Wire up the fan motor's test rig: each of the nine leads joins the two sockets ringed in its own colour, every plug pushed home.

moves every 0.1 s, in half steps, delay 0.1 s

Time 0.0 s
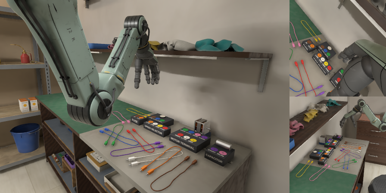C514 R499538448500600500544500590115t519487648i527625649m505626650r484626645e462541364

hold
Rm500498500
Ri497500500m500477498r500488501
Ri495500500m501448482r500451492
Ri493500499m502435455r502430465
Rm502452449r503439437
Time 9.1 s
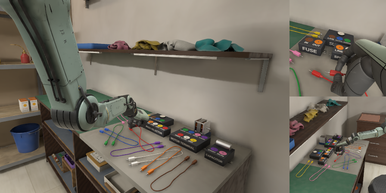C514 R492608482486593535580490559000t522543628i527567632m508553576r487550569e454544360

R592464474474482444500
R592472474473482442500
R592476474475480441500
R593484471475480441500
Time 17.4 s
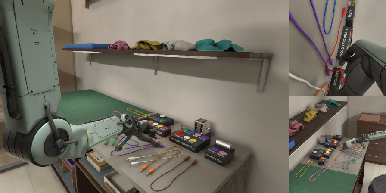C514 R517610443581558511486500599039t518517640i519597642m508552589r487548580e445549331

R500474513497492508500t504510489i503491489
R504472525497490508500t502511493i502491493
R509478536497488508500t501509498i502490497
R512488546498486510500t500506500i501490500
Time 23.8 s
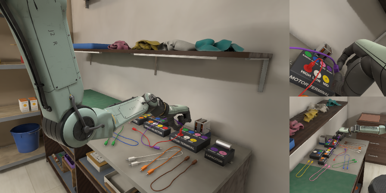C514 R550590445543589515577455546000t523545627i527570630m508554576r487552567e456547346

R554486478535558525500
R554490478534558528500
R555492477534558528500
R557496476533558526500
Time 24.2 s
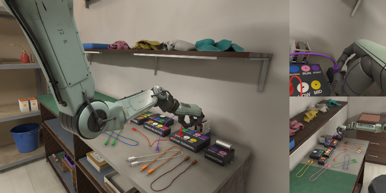C514 R562588440533591523594467496000t523545627i527570630m508554576r487552567e462545353

R559500475533556526500
R561508474533556526500
R562518471533558526500
R562534471534558528500
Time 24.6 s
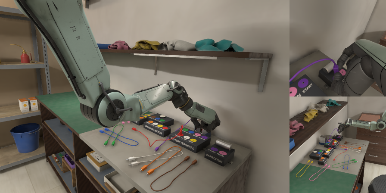C514 R575589434527590534586493450000t523545627i527570630m508554576r487552567e472540361

R556550474532552524500
R538560483523540520500
R520556490515528513500
R504530496507514505500
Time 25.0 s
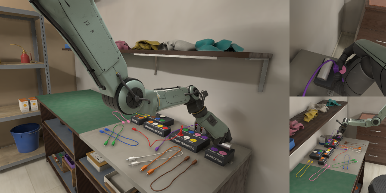C514 R585600430526586544562520424000t523545627i527570630m508554576r487552567e485533368

R499508498
hold
Rt501508497i499491496m500501499
R498502501500500496500t501504498i498494497
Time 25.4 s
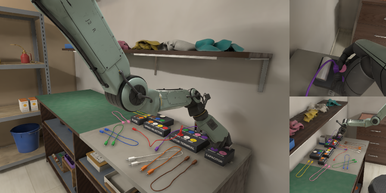C514 R585603430527585545559522422000t523545627i527570630m508554576r487552567e487532369

R491508500500500482500
R486514498498500470500
R482522500501500466500t501506498i501493497
R485522501501498470500t501508497i501492496
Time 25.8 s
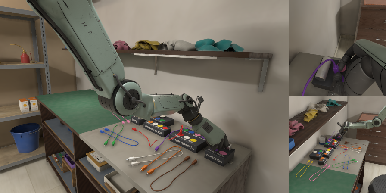C514 R584605430540580544562512422000t523544628i524570630m508555575r487552567e482534368

R489516501500498482500t501510496i502491495
R498510501t501510495i502490495
R500508500t501506498i501494497
R500508500t501505498
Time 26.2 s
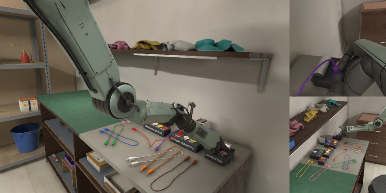C514 R583608430548575545563506423000t522544628i524570630m508555575r487552567e479536367

R499508498
R499510498t501506497i501493497
Rt501508496i502492496
Rt501509496i502491496m500499501
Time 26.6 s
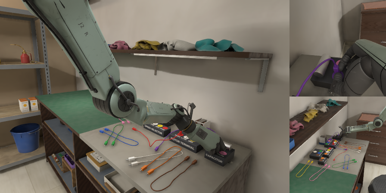C514 R583609430548575545564505423000t523544627i524570630m508555575r487552567e479536367

Rt501511496i502489495
Rt501512495i502488494
Rt501513494i502487493
hold
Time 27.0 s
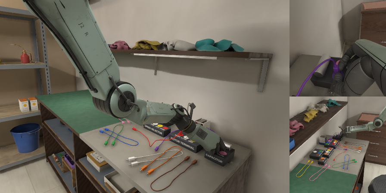C514 R583609430548575545563506423000t523544627i525570630m508554576r487552567e479536367

hold
R500506500
R502508499
hold
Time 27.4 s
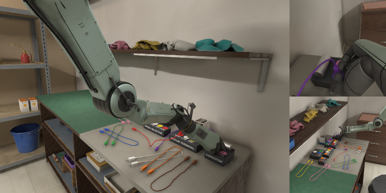C514 R583609430548575545563506423000t523544627i524570630m508554576r487552567e479536367

hold
hold
R500496500
R500486500501502502500
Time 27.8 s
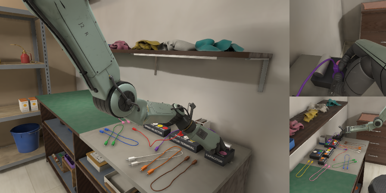C514 R583608430548575545563506423000t522544627i524570630m508554576r487552567e479536367

R504484500505508511500t501511495i502489494
R504490498510516520500t500507497i501493496m500501499
R504494498512520523500t500506498i501494497
R504494500512520523500t500505498
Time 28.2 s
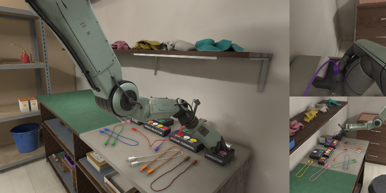C514 R583606430544577545556516418000t521544627i524570630m508554576r487552567e480535368

R504494500512520523500t501506497i501493496
R504494500512520523500i501493497
R504496498512518523500t502507497i502492496
R504494496512518523500t501506498i501493497
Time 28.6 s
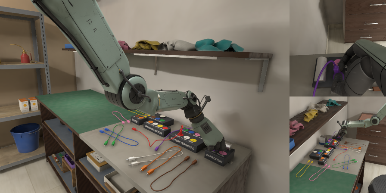C514 R584605430538580546538532413000t521544628i524570630m508555575r487552567e486531371

R504494496513520525500t501505498i501494497
R504494498513520525500t501507497i501493496
R505496497512518523500t501506497
R504496498512518523500t501505498i501494497
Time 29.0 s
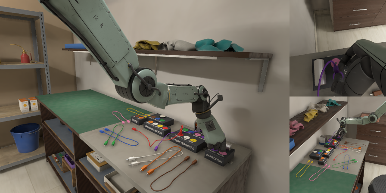C514 R584604429530582549518546413000t521544628i524570630m508555575r487552567e493526373

R504496498512520523500t501507497i502493496
R504494498511518521500t501508496i502491495
R503496496507510514500t501510496i502490495m500499501
Rt501509496i501491495
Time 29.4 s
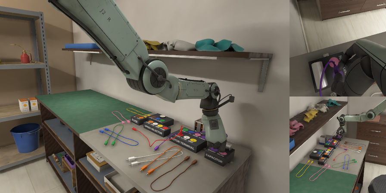C514 R585603429524582552498554416000t521544628i525570630m508555575r487552567e501520374

Rt501505498i501494497
hold
R501500502499500498500
R501500502496494491500
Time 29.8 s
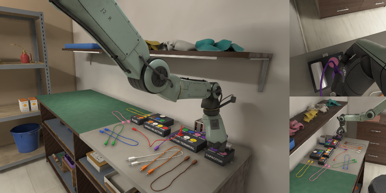C514 R585603429523582553497555416000t521544628i525570630m508554576r487552567e502519374

R498502501492488484500
R495502503489484479500t501506497
R495502503487482475500t501505498
R496502502488480472500t501506498
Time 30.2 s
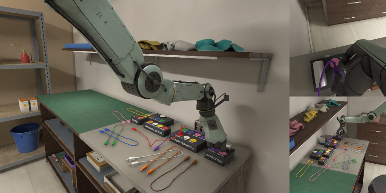C514 R585603429529582550512548413000t521544628i525570630m508554576r487552567e497523374

R496504502487478470500t501507497i501492496
R495506503485478470500t501509496i501491495
R495506503485478470500t501510495i502489494
R494506501487478469500t501512494i502488493
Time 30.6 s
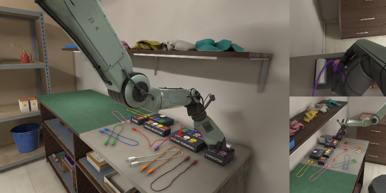C514 R585604430538580547536533413000t521544628i524570630m508554576r487552567e488530371

R494506501487480470500t502513493i503487492
R496506502487480470500
R496508502488482472500
R496510500490484476500i501487493
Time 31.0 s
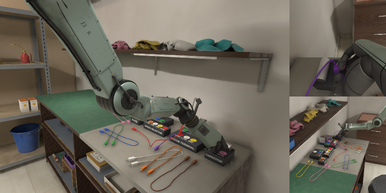C514 R584605430548575546556514418000t522544627i526570630m508554576r487552567e481535368

R496510500493486481500
R497508499495492489500
R500506500t501509496i502490495m500500499
R501506502t501505498i501494497
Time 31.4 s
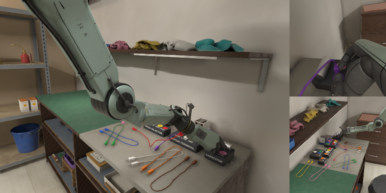C514 R584607430553572546564503423000t521544627i524570630m508554576r487552567e478537366

R500508500
R499508498
R499508498
hold
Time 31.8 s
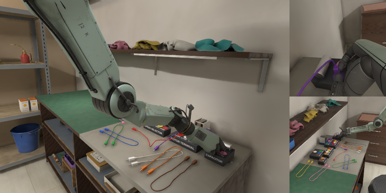C514 R584609430553571546563503423000t521544628i524570630m508554575r487552567e478536367

Ri501493497
Rt501507497i502492496m500500501
Rt501509496i502491495
R500504500t502512494i503487493r500500501
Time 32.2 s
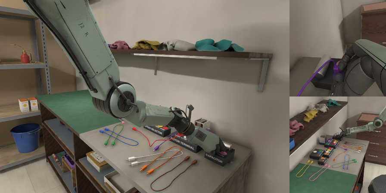C514 R584609430553571546563503423000t521544627i525570630m508554575r487552567e479536367

R500508500t503520489i504481488m500500501
R500512500498500501500t503524485i504477484
R500514500t503524485
R500514500t504524485i505476484m500500499
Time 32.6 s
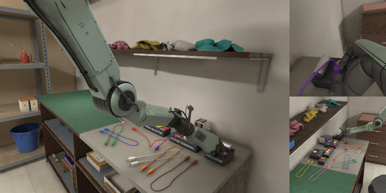C514 R583610430553572546563503423000t521545627i524569630m508554577r486552568e479535368

R500514500
R499518498r500500499
R499520498
R499522498
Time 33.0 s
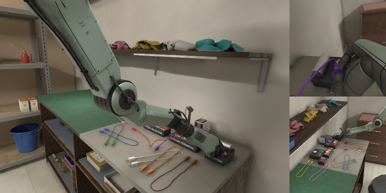C514 R583611430553571546563502423000t522545627i525570630m508554576r487552567e480535369

hold
hold
hold
R500510500t504523487i504477486
R500502500t503516492i503484491
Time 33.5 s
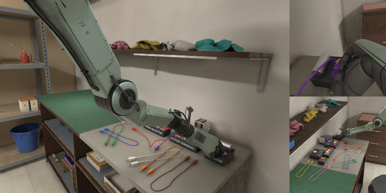C514 R583611430553571546563502423000t522545627i525570630m508554576r487552567e480535369

R500500500t501506497i501494497
Rt501500500i501500500
Rt501499500
Rt500499500i500501500
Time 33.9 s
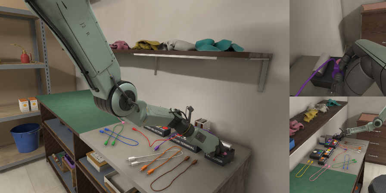C514 R583611430552572545563503423000t522544627i525570630m508554576r487552567e479535368

Rt500499500
Rt500499499i500501499
Ri500501500
Rt500499499
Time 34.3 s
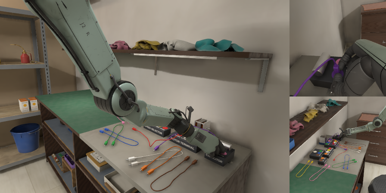C514 R583611430552572545563503423002t522542627i525572630m508554576r487552567e479535368

R501492502
R503482501
R503478501
R502480499t500500501m500500501r500500501
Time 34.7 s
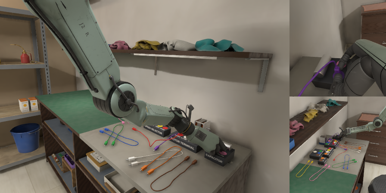C514 R584609430552572545563503423003t522542626i525572630m508554576r487552567e479536368

R502480499r500499501
R502480499
R503480501
R503480501
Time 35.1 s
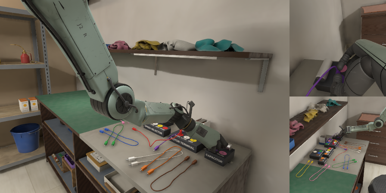C514 R584604430552572545563503423003t522541627i525572630m508554576r487551568e477537366

Rt500499500m500499506r500499505
Rt500499501i499500500m500498509r500498507
R500500500m500498509r500498508
Rt500502502i500497501m500500508r500499508
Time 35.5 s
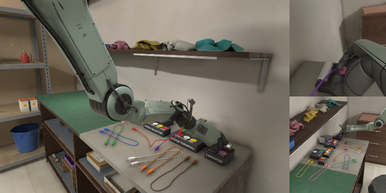C514 R584602430552572545563503423002t522541628i524572630m508552583r487549573e477537365

Rt500502500i500498500r500500505
Rt501511495i502490495m500501500r500501500
Rt500502500i500498500m500501501r500500501
Rt501505498i501495498m500500499r500500499
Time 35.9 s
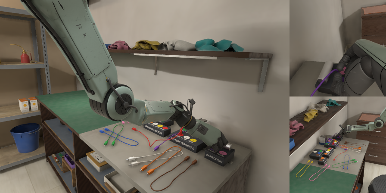C514 R584602430553572545563503423000t523545627i525567629m508552588r487549578e477537365

Rt501512494i502488494m500500497r500500498
Rt502516491i503484491r500500496
Rt502514493i503486493m500500496
R500504500t501511494i502488494m500500496r500500497
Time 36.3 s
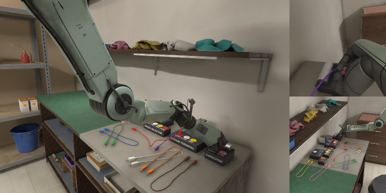C514 R584602430553572545563503423000t523546628i525567630m508552585r487549576e477537365

R500512500t501509496i502491496m500500496r500500497
R497518499t501507497i501493497m500500496r500500497
R496524496t500505498i501495498m500500496r500501497
R496526496t499502500i500498500m500500496r500501497
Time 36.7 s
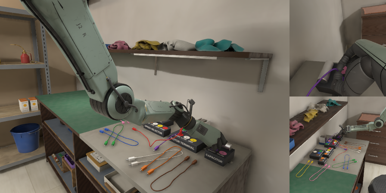C514 R584603430553571546563502423000t523547627i525565629m508553580r487549572e477537366

R495532494i500499500m500501497r500501497
R494536492t499501501i500500501m500501500r500501499
R494540492t499500501m500500503r500500501
R493542490t499501501r500500502
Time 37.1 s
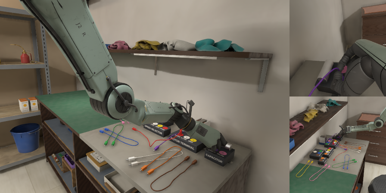C514 R584604430553571546564502423000t524547626i526565629m508553578r487550570e478536366

R493544490t499503500i500497500r500500501
R490540489t499505499i500495499m500501499r500501499
Ri500495499m500501497r500501498
Rt498506499r500501497
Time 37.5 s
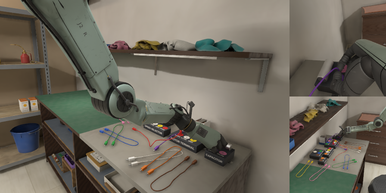C514 R585605430553571546564502423000t525546627i526566629m508553579r487551570e478536367

Rm500500497
hold
R492528493t498505499m499500500r500500501
R498510496t498502500i500499500m500499506r500498505
R500502500t498498501i499503501m500499510r500499506
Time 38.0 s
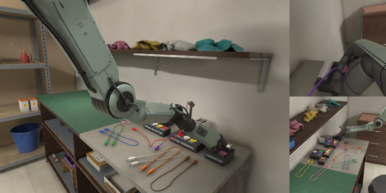C514 R585605430553571546564502423000t525546627i525566629m508554576r487551568e479536367

R500502500t498497502i499504502m500499511r500497509
R494498492503500496500t498494502i499506502r500499507
R480488479509500491500t498490502i498510501r500499505
R469474469512494483500t498488502i498510500m500500502
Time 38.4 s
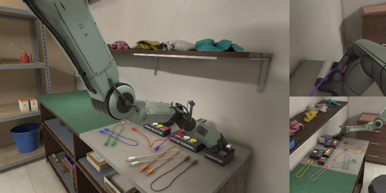C514 R584604430553572545563502423000t523544628i524570631m508552588r487548577e477537366

R462462461513488476500t499493500i499505499r500500501
R461454457510484470500t500499500
R465446457504472464500t501502499i500499500
R470444459499462458500
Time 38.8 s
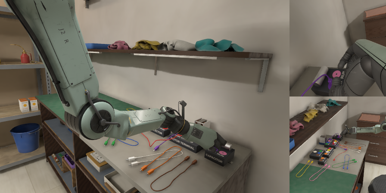C514 R577596422559559555569497428012t521534629i523578630m508552590r487548579e463545350

R475448463493458459500
R479450470488460463500
R481452471495462471500
R481452471503464483500
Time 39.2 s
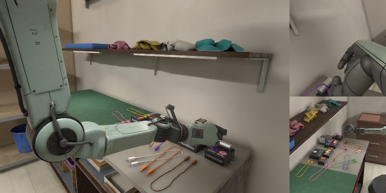C514 R571583415556546569583472452010t522536629i523578631m508552590r487548580e450549335

R484448472505466488500
R488450477504470491500
R490460480501476493500
R494462483497480495500
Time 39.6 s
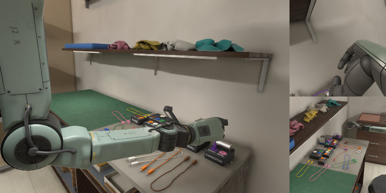C514 R567573410540539583589464473010t522536629i523578631m508552590r487548580e443549329

R493466486496480496500
R493464486495480494500
R491454482483478488500
R487444479470474484500
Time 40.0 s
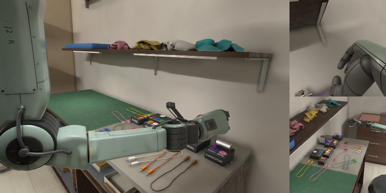C514 R565566406529541587591459489010t522536629i523578631m508552590r487548580e442549329

R485442479463474480500
R484438477463478480500
R483438475465482484500
R487460484478490491500
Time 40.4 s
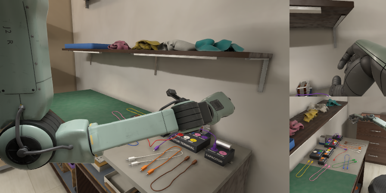C514 R561554401520559578584448517010t522536629i523578631m508552590r487548580e443549330

hold
hold
hold
hold
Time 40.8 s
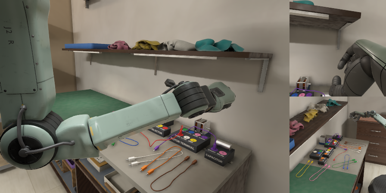C514 R559549399520566573581447526010t522536629i523578631m508552590r487548580e444549330

hold
R500502500
R500510500e500510500
R500522500e500524500
R500534500e500536500
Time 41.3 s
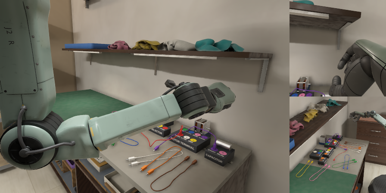C514 R560550399520566573581447526010t522536629i523578631m508552590r487548580e444549330

R500542500e500540500
R500550500e497540499
R500548500e497540499
R500542500e500540500
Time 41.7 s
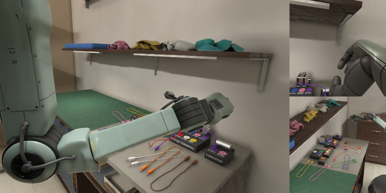C514 R560559399520566573581447526010t522536629i523578631m508552590r487548580e444558330

R500540500e500540500
R500540500e500540500
R500538500e500540500
R500538500e500540500
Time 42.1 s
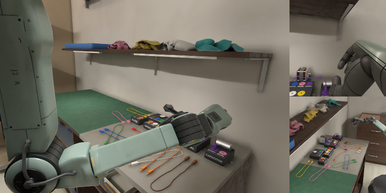C514 R560569399520565573581447526010t522536629i523578631m508552590r487548580e444567330

R500540500e500540500
R500542500e500540500
R500538500e500540500
R500538500e500540500
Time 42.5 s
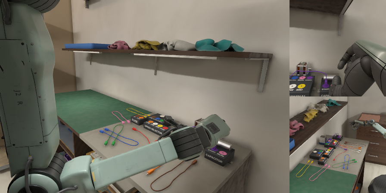C514 R560578399520566573581447526010t522536629i523578631m508552590r487548580e444576330

R500538500e500540500
R500538500e500540500
R500538500e500540500
R500540500e500540500
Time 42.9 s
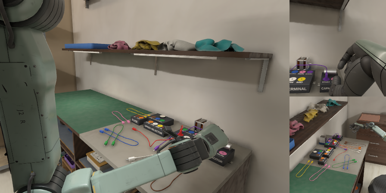C514 R560586399520566573581447526010t522536629i523578631m508552590r487548580e444585330

R500536500e500540500
R500528500e502540499
R500518500e503530501
hold
